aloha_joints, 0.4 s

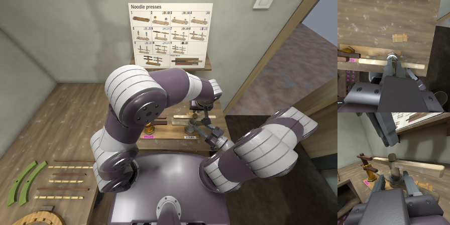R joints 58 17 70 108 -101 -85 -14, 311 -178 165, 71 70 -4, 70 -71 0, 52. L joints -55 24 -1 102 -19 45 64, 354 -147 255, 30 -2 -95, -8 -100 0, 12. Torso joints 656. Base. Head 0 57. Camera 11 -2 759, 55 0 -84, 0 -100 0
[-0.968, 0.416, -0.013, 1.785, -0.339, 0.783, 1.112, 0.12, 1.004, 0.289, 1.229, 1.879, -1.766, -1.477, -0.248, 0.55, 0.656, 0.000, 0.000, 0.000, 0.001, 0.994]

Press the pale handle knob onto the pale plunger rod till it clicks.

[-0.966, 0.416, -0.009, 1.791, -0.342, 0.774, 1.114, 0.12, 0.967, 0.290, 1.233, 1.880, -1.730, -1.486, -0.254, 0.55, 0.656, 0.000, 0.000, 0.000, -0.001, 0.993]
